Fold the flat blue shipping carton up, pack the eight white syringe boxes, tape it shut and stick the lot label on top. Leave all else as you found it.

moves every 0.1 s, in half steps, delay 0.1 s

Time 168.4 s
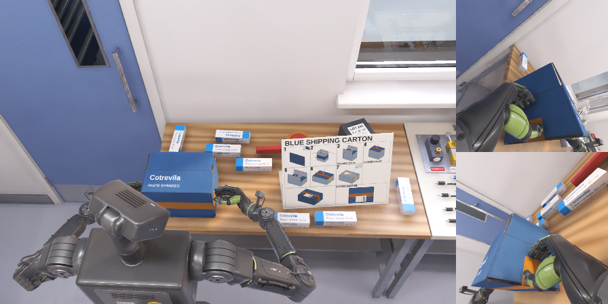C552 R465849472400500508507527596032t516527623i521572625m504576624r488579622l472582609e531830373 L391850478600500494494474404049t515484625i521420625m504419625r488420622l472418609e309832390

R512506496t499493502 L490502497t500500499
R523500497500500500500t499494502i500503501m500502501 L477500500t500503500
R523498510481498502500t499492501i500504501m500502501 L478498511481502502500t500504500
R513500530448498504500e550434562 L493498533448502504500m499500499
R507502540425500504500 L501500542426502506500
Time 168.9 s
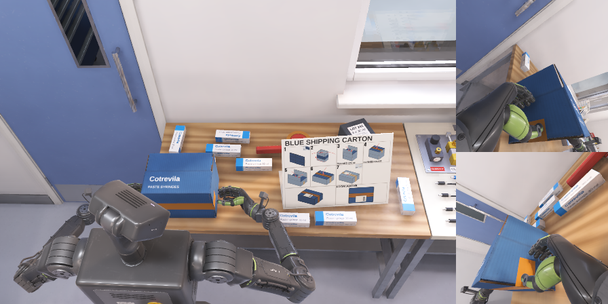C552 R468851473400499507506531595045t515518625i521578626m504578625r488579622l472582609e531829374 L387851478600500493493468405048t515484624i521421625m505421626r488420622l472418609e308831391

R510504533417502503500m500501500 L500502533419500506500
R506502518417502503500 L499502518418500507500
R505500506417502503500 L498502507418500507500
R503500500418500505500 L498502501418500507500
R501502502418500505500 L501502502416502509500
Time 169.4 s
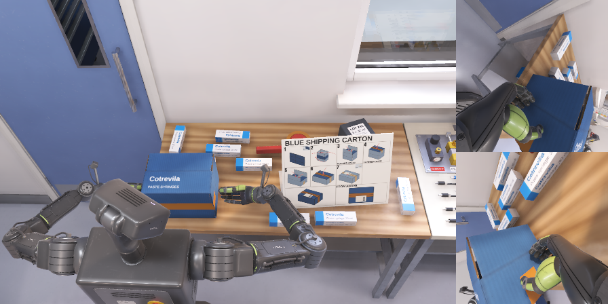C552 R469852480400499507503588548050t515514625i521579626m504579625r488579622l472582609e540810394 L387852486600499493496412452050t515486624i521421625m504421625r488420622l472418609e302812413

R500504503418500505500 L501504502418502507500
R498504504416500506500 L501504502418500507500
R497502500435500504500 L503502500436500506500
R496498498470500503500 L503498498468502501500
hold
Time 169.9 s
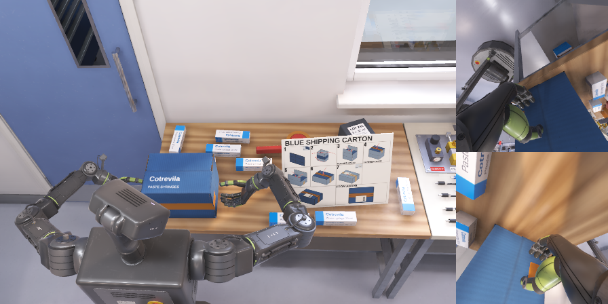C552 R470854481400501508499597477050t515514625i521579626m504580625r488579622l472582609e534807409 L387854487600501493502403523050t515486624i521421625m504421625r488420622l472418609e310809427

hold
hold
hold
hold
hold
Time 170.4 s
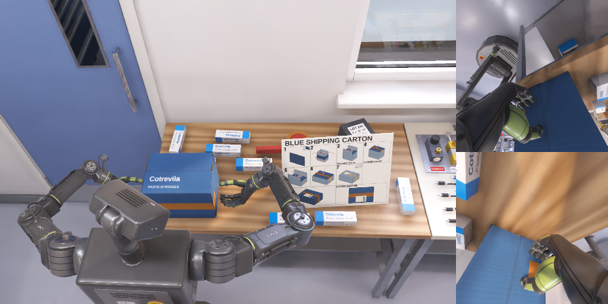C552 R469853481400500508498597474050t515514625i521579626m504580625r488579622l472582609e533808410 L387853487600500493502404526050t515486624i521421625m504421625r488420622l472418609e311809428

R499498498
hold
hold
R487498502500498500500 L506498498500498500500
R478498507 L510498497500496500500
R474498509500496500500 L510498497
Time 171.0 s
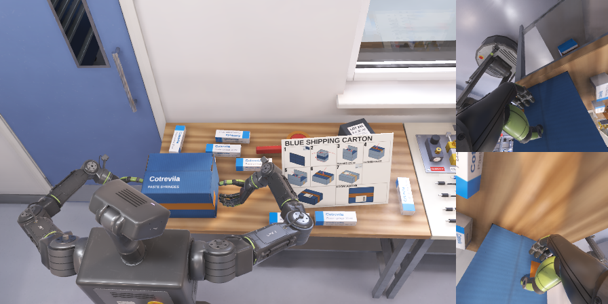C552 R468854481400500507498597475050t515514625i521579626m504580625r488579622l472582609e533808411 L388853487600500493502403526050t515486624i521421625m504421625r488420622l472418609e311809428

R476498508e485498524 L509498498500496500500
R482498503500498500500 L510498497
R490496500 L508496497
R489490498 L509490496t500499501
R489484498 L510486497503502500500t500498501
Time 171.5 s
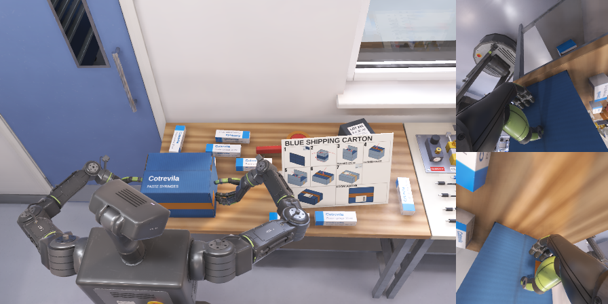C552 R464854483400501505500597474050t515514625i521579625m504580625r488579622l472582609e530808414 L390853487600500496501404526052t515488624i521421625m504421625r488420622l472418609e311810428

R489478498508500501500 L510480497507502500500
R489472498516500501500m500499500 L510474497514502499500t500496500e492488499
R489470498526498501500 L510472497524502499500e485486494
R489470498533498500500t501498500i499498499 L510472497533502500500t500495500
R490474497533500500500m500499500 L510476497536502501500m501500501
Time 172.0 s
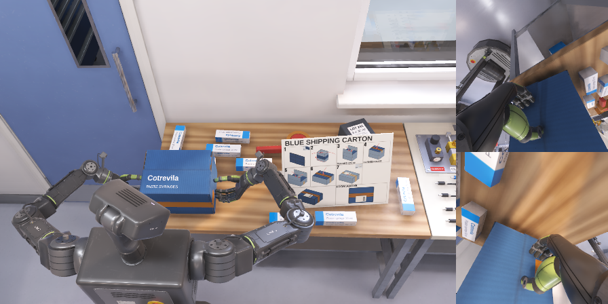C552 R464849484400501505500599485050t515515624i521581626m504580625r488579622l472582609e533806412 L390849487600499496500401516052t515488624i521421625m504421625r488420622l472418609e308807426

R492476499536500501500i499497499 L510478497534502499500
R490478500536500501500i500498500 L512482499534502499500t500496500
R490480497534500499500t501498500 L510484497534502499500
R489484496536498501500 L510486497536502498500m499500500
R489486496536498501500 L510490497537502499500
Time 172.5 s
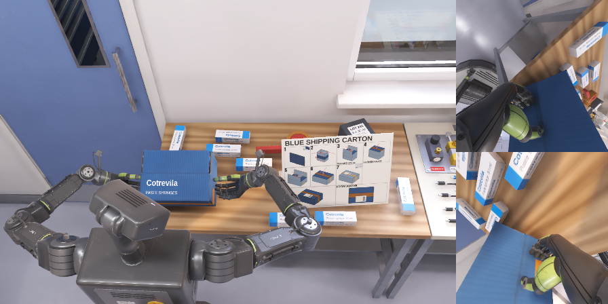C552 R464844484400501506502598520050t515515624i521579625m504579625r488579622l472582609e538805404 L390843488600500495499402480050t515486624i521421625m504420626r488420622l472418609e303806421

R489488496536500501500i500498501 L510492497534500499500
R489490496536500501500 L511494494534500499500t501496500
R489494496536498501500 L511498494534502499500
R488494494536498501500i501496500 L509498496536502498500
R490498493536498501500 L509502496536500498500m501501500
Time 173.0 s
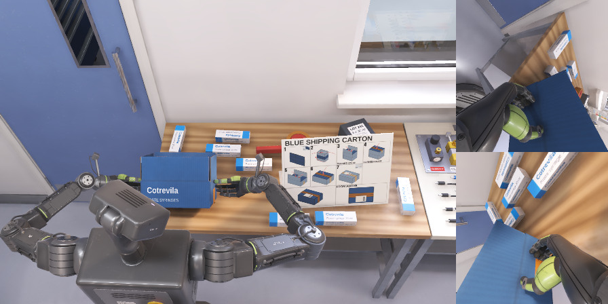C552 R465843484400501507505586550051t516514624i521582626m504579625r488579622l472582609e540807398 L390843488600500494497414450050t515486624i521421625m503420625r488420622l472418609e301808415

R490500493536498501500t499498501i501495500 L511504494534500499500
R488504491536498501500i500494500 L511508494534500499500
R488506491536498501500t499499500 L511510494536500498500
R487508492536496501500i499493499e485534481 L511512494535500496500
R486510491536496501500 L511514494536500498500m500499500
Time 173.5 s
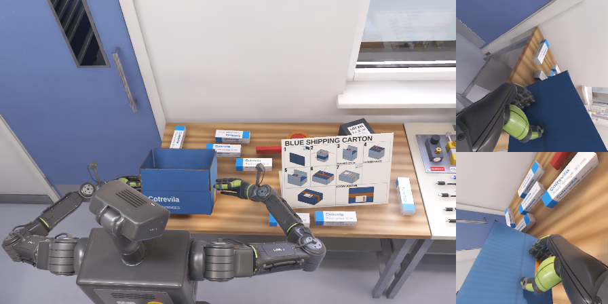C552 R465845483400501508507566575052t515513625i521581626m504579625r488579622l472582609e540813391 L391845487600500493495434425050t515486625i521421625m504421625r488420622l472418609e301814409

R486512491536496501500t500501500 L511518494534498499500
R486516488536496501500i500493500 L511520494534498499500m499499500
R486518488536496501500 L509522496536498498500
R484520489536496501500 L509524496533498497500t502494499e542554473
R486520491530496500500i501492500 L509526496527498499500t502493499
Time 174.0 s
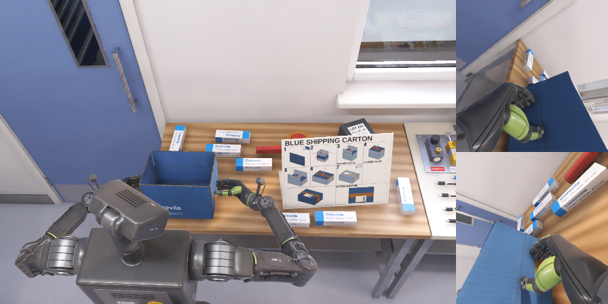C552 R466851482400501509508538592051t515514625i521581625m504579625r488579622l472582609e533825384 L391850486600500492493462408052t514488625i521421625m504421625r488420622l472418609e309828401

R486520491521496501500i501492500 L509522496520498500500
R488518491511496502500i501492500 L508520497512498499500t502492500
R491514492i500492500 L505516496
R500504493 L498506497
R510494493 L489496498
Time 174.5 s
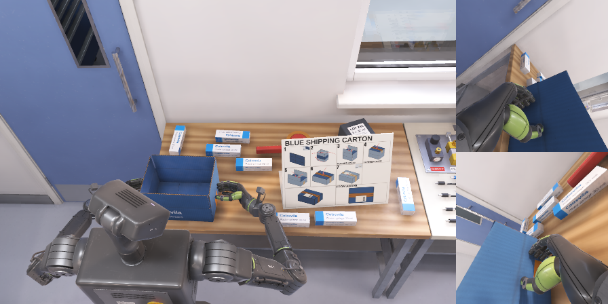C552 R466856482400500509509526596049t515514625i522576626m504579625r488579622l472582609e525834380 L391855486600499492492474404048t516484624i521421625m503421625r488420622l472418609e316836397

R524484495i500498500 L476484501t500498500
R532478496i500505500 L468478501t499504500
R520482497i500506500 L478484501t498505500
R506492498i500506500 L493492498
Lt499503500
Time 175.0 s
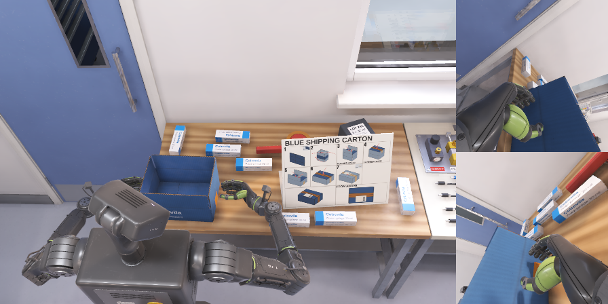C552 R471853481400500508507526596049t515514625i521577625m504579625r488579622l472582609e527832380 L385852487600500493493474404048t515484624i521421625m503421625r488420622l472418609e313834396

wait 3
R500498497
hold
R500496497
R500496497
hold
hold
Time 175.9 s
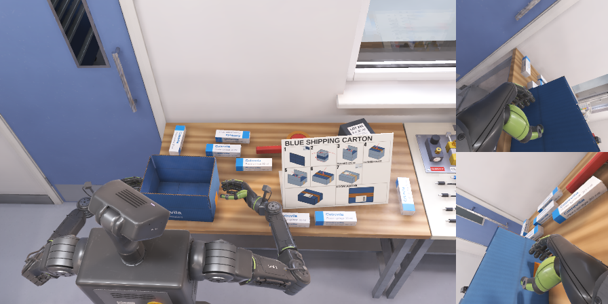C552 R471852481400500508507526596050t515514625i521579625m504579625r488579622l472582609e528832379 L386852486600500493493474404050t515486624i521421625m503421625r488420622l472418609e313834396

R507468502509490478500t500493500i500507500m500507500r500507500l501505500 L491476494509508521500t500507500i500493500m501493500r500493500l501493500
R512438506516480458500 L482454493519514541500
R516426508520476450500m500506500 L476444495522516549500
R515428506520476450500l500502500e548420536 L478448491522518549500m500498500l500499500
R516426508520478450500l499502500e541422537 L478446491522518549500
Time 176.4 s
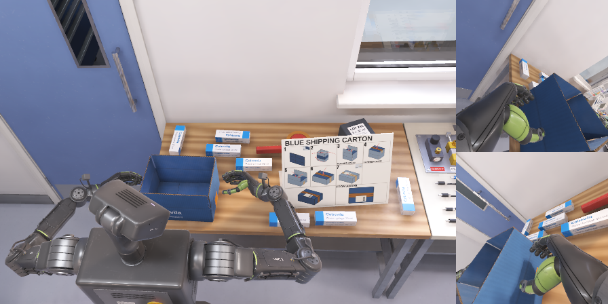C552 R474841482404529495499514599064t515508625i521586625m504586625r488586622l473587609e536821385 L382845485594529485489484402063t515492624i521414625m504414625r488414622l473411609e303822400

R515428506520478450500 L481446492522518549500
R514430505518478451500 L483448491522518549500
R512426506518476451500 L484446489522518549500
R509428506519476453500 L483448488521518547500
R509430506521478451500 L484448489521518547500
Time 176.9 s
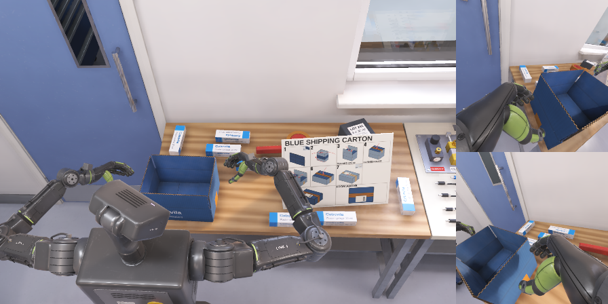C552 R478824483430570486481501598064t515507625i521586625m504586625r488586622l472589609e543804394 L376832483568571481477496403064t515493624i521414625m504414625r488413622l473411609e294803406

R508430504520478450500 L484450489522520549500
R508428504520476450500 L484450489522520549500
R510432503518476451500 L485452487521518547500
R510432503518478451500 L488452487521518547500
R507432502518478451500 L488452487522518549500
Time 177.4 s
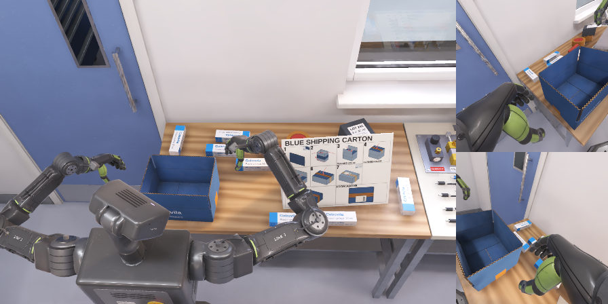C552 R483806485473596491460497592064t515507625i521586625m504586625r488586622l472589609e541793406 L370821480526596490461501408064t515493624i521414625m504414625r488413622l473411609e294795412

R506438501518478454500 L488456487521516544500
R504462499511486472500 L493474490512510526500
L498490494
hold
R500498497 L500498497500500500500
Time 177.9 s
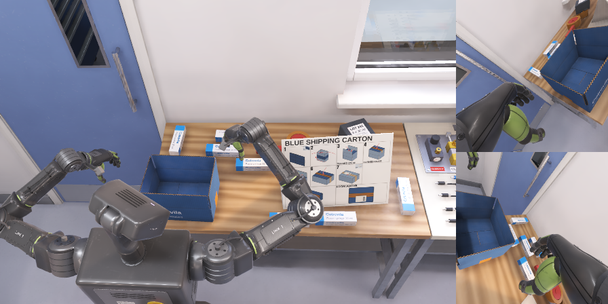C552 R485796486500600500449500586064t515507625i521586625m504586625r488586622l472589609e538786414 L366814479500600500452500412064t515493624i521414625m504414625r488413622l473411609e296792417

B501500499
B506497493
L500498500 B517491481
B529485467
B538480457
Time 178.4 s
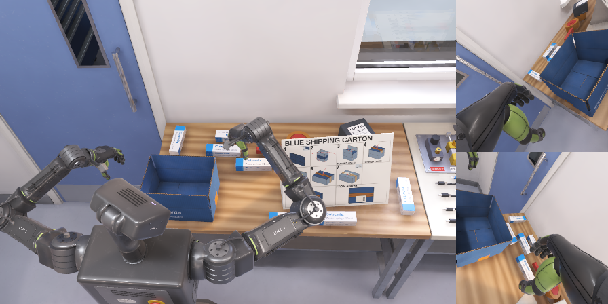C552 R489795486500600500451500587064t515507625i521586625m504586625r488586622l472589609e541786414 L370813482501600501450501414064t515493624i521414625m504414625r488413622l473411609e299792424

B544477450
B548475446
B547475446
B543477451
B535481459
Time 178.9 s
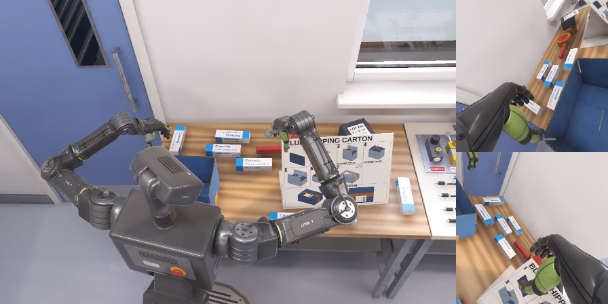C552 R531797495499600499470501595064t515507625i521586625m504586625r488586622l472589609e564786412 L414814515500600500433500426064t515493624i521414625m504414625r488413622l473411609e328792467

R496494491 B525487471
L494496492 B513493484
hold
hold
hold
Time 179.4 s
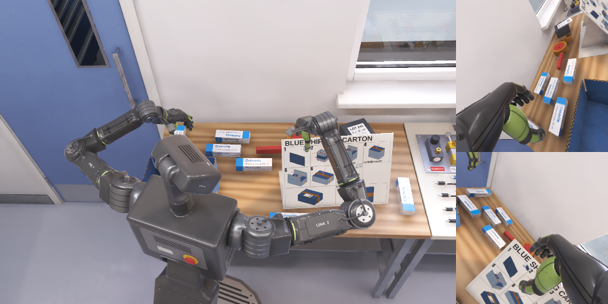C552 R546796493499600500477500597064t515507625i521586625m504586625r488586622l472589609e575786408 L431814523500600500427500431064t515493624i521414625m504414625r488413622l473411609e344791485

hold
hold
hold
hold
hold
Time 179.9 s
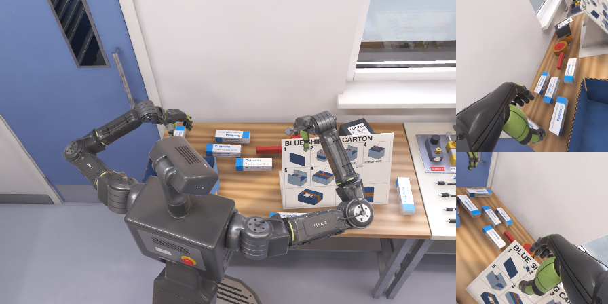C552 R545797494499600500477500597064t515507625i521586625m504586625r488586622l472589609e574786409 L431814523500600500428500431064t515493624i521414625m504414625r488413622l473411609e345792485

hold
hold
R468506491497478500500 L548486496499490498500
R437512483496454501500 L594472491498478497500
R429516479496446501500 L601462491497476500500
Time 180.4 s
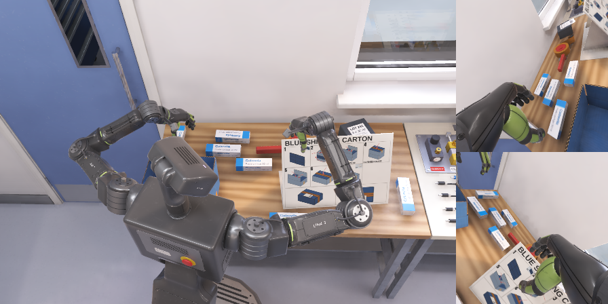C552 R540797492500600498466501594064t515507625i521586625m504586625r488586622l472589609e574786410 L437812522501600499431500427064t515493624i521414625m504414625r488413622l473411609e348793488

R430514478496446501500 L583464497497478500500
R426514476496446501500 L566490520499478498500
R421512475494446502500 L552522546498476497500
R423514478494446502500 L544550564498476497500
R423514481496446501500 L540566575498476497500
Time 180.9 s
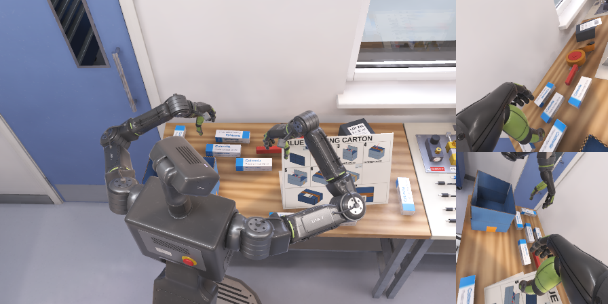C552 R520802486501600494424505565064t515507625i521586625m504586625r488586622l472589609e571790417 L457811529503600497449499414064t515493624i521414625m504414625r488413622l473411609e373795501

R424514480494446499500 L539572578500476497500
R426514479494448499500 L540570575500476497500
R426514479494448502500 L539570574498476497500
R430512478494450502500 L539570574499476496500
R456506486498470501500 L539576578500474497500e570514500
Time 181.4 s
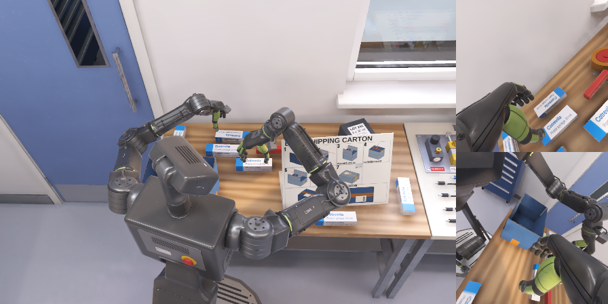C552 R500807481505599491402507519064t515507625i521586625m504586625r488586622l472589609e562794431 L468830550506600495470497405064t515493624i521414625m504414625r488413622l473411609e388802502

R485500494500490500500 L539582578499476498500e579508498
L530580555500482497500e562514493
R502498496 L516574528502490499500
L503546510
L497516502502498499500
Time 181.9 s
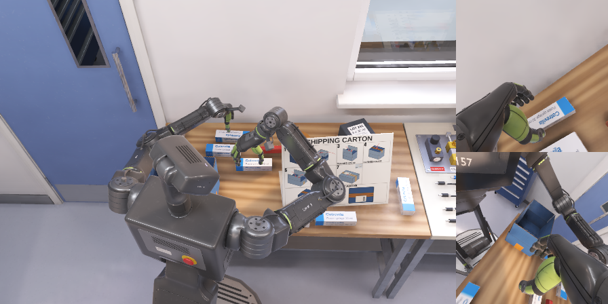C552 R497807480506599491401507510064t515507625i521586625m504586625r488586622l472589609e559794435 L476851565507600494486495401064t515493624i521414625m504413625r488413622l473411609e404805501

hold
hold
L497516500
L497534500
L497542500
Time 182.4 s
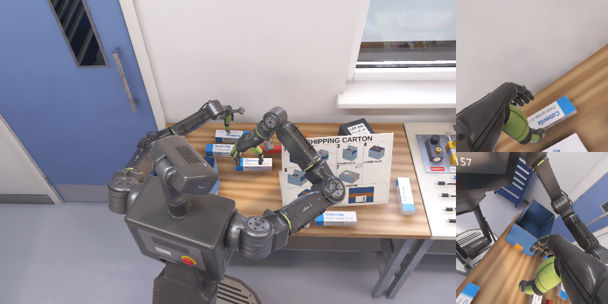C552 R497807480506599491401507510064t515507625i521586625m504586625r488586622l472589609e559794435 L476854565508600495487496401064t515493624i521414625m504413625r488413622l473411609e405807500

L497540500
L499538498
L498538497
L498528497
L499518498
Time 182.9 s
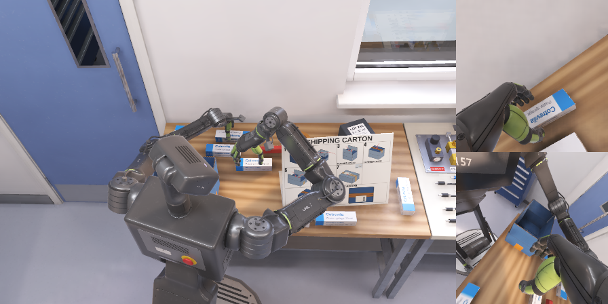C552 R497807480506599491401507510064t515507625i521586625m504586625r488586622l472589609e559794435 L476865566508600495487496401064t515493624i521414625m504413625r488413622l473411609e406811498

L499514498
L498514497
L498508497
hold
hold
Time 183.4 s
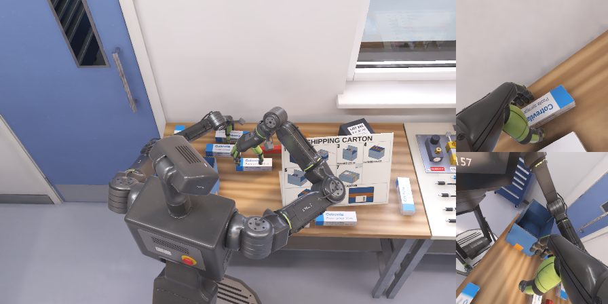C552 R497807480506599491401507510064t515507625i521586625m504586625r488586622l472589609e559794435 L476869566508600495487496401064t515493624i521414625m504413625r488413622l473411609e407813497

hold
hold
L499496498
hold
L499496498
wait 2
Re503492500
Re512478493
R499498498e519462488
Re519452488 L499496498
Re517448489
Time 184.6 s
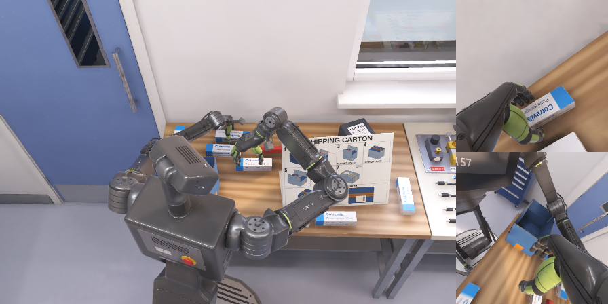C552 R497807480506599491401507510064t515507625i521586625m504586625r488586622l472589609e562789434 L476869566508600495487496401064t515493624i521414625m504413625r488413622l473411609e407813497

Re514452489
Re512460489
hold
hold
hold
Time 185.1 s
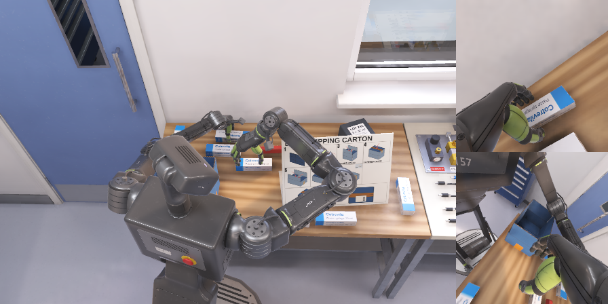C552 R497807480506599491401507510064t515507625i521586625m504586625r488586622l472589609e565778431 L476869566508600495487496401064t515493624i521414625m504413625r488413622l473411609e407813497

R499498498
hold
Lt500491500i500508500m500507500r500507500l500508500
Lt500487500i500513500m500512500r500512500l500512500
Lt500487500i500512500m500512500r500512500l500511500
Lt500500501i500501500m500501500r500506500l500504500
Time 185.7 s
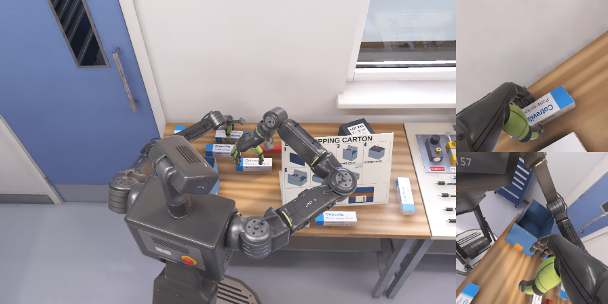C552 R497807480506599491401507510064t515507625i521586625m504586625r488586622l472589609e565779431 L476869566508600495487496401045t515483624i521424625m504422625r488422622l473421609e407813497

Lt500496500i500502500m500499500r500504500l500503500
Lt501488498i500506499m500501499
Lt502479495i499511498m500506498l500503500
Lm500505499r500504499
Lt501481496i500512498m500506500l500503500
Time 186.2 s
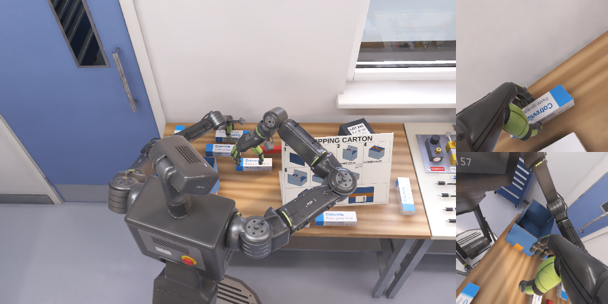C552 R497807480506599491401507510064t515507625i521586625m504586625r488586622l472589609e565779431 L476869566508600495487496401039t516479624i521425625m504425624r488426622l473426609e407813497

Lt500482496i500513498
L499486498m500505499
L498442497
L496398491502506499500e474464522
L489380476502518499500
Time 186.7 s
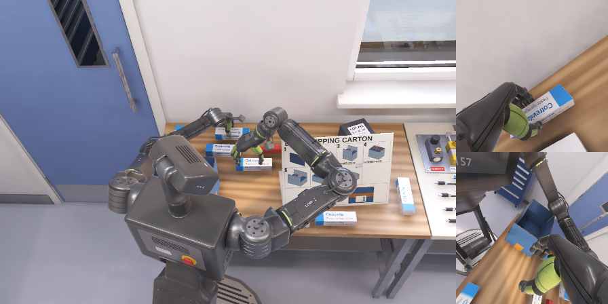C552 R497807480506599491401507510064t515507625i521586625m504586625r488586622l472589609e565779431 L476861566508600495486497401038t516479624i521426625m504426625r487427622l473428609e406812498

L480384457500530500500
L474386442498544501500
L472392433498552501500
L471394429500554500500
R496504505500506500500e500496503 L470402425500554500500e446462506
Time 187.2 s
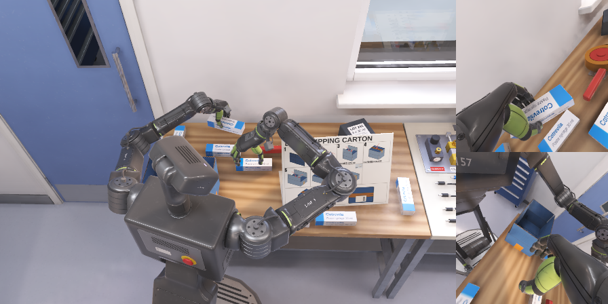C552 R497807480506599491401507510064t515507625i521586625m504586625r488586622l472589609e565779431 L470831552506600494452497412038t516479624i521426625m504426625r487427622l473428609e390803502

R484520535500526500500e493502510 L467420417498554501500t499482496
R473534563500546500500e484508522 L463440408498554501500
R467544575500554500500e479510529 L457464397497556500500
R465546577502556499500 L454486390497554500500
R467544578502558499500 L452494381498554501500
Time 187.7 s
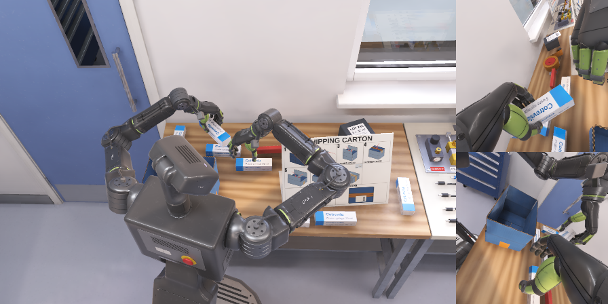C552 R491815494503599488410507543064t515507625i521586625m504586625r488586622l472589609e562779435 L460815528502600491416497446038t515480624i521426625m504426625r487427622l473428609e374796501

R467542578502556499500 L452496378498554501500
R467544575503556500500 L454500380497554500500
R467546575503558500500 L454500380497556500500
R470546576502558499500 L454498380500556500500
R468544577502556499500e441504548 L458498391500548500500
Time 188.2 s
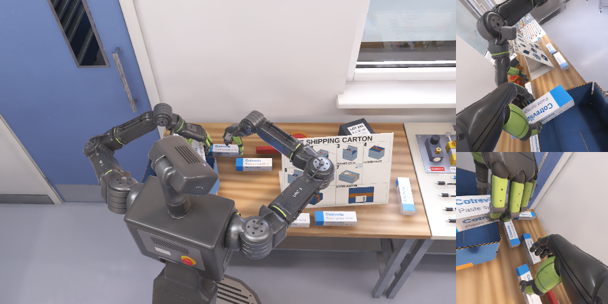C552 R483826513497599488440508579064t515507625i521586625m504586625r488586622l472589609e552782446 L449815499498600492401497488038t515480624i521426625m504426625r487427622l473428609e359798494

R467542575503556500500 L475498434498528501500t498481496l500501500
R468544577504558499500 L492498473
R468550580502560499500 L502498493497502500500
R468556577502558499500 L503498498497502500500
R476564554503542498500 L502498499
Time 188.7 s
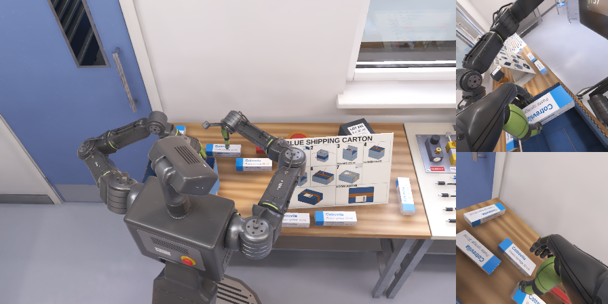C552 R472841537491599491494508599064t515507625i521586625m504586625r488586622l472589609e533785458 L443815484496600492401497511038t514480624i521427625m504426625r487427622l472428609e354797491

R487564530504524499500
R497538510503512500500
R502510499
hold
hold
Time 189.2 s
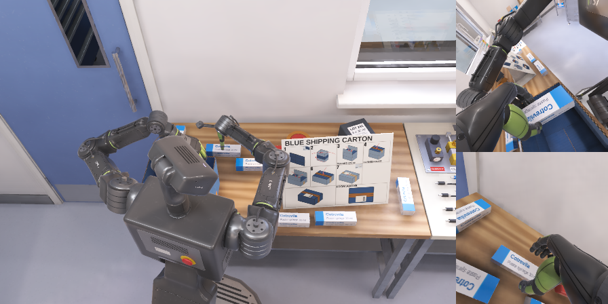C552 R470851544491599494511507599064t515507625i521586625m504586625r488586622l472589609e520792462 L443815484496600492401497512038t514480624i521427625m504426625r487427622l472428609e354798491

hold
hold
L502498496
Lt501481496i500511498
hold
L503498498
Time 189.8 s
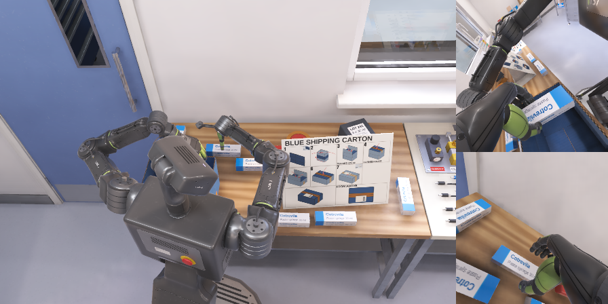C552 R470852544491599494510507599064t515507625i521586625m504586625r488586622l472589609e520792462 L443815484496600491401497512038t514480624i521427625m504426625r487427622l472428609e354798491

R500498497
hold
L502520499
L504552499
L504574499500498500500
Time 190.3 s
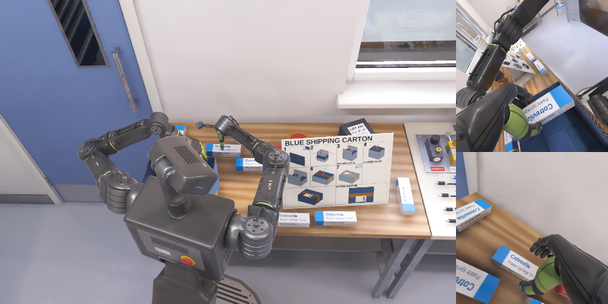C552 R470852544491599494510507599064t515507625i521586625m504586625r488586622l472589609e520792462 L443818485496600491401497512039t515480624i521427625m504426625r487427622l473428609e354798491

L503582498
L500584497
L500584497
L502586496e489522478
L502586496
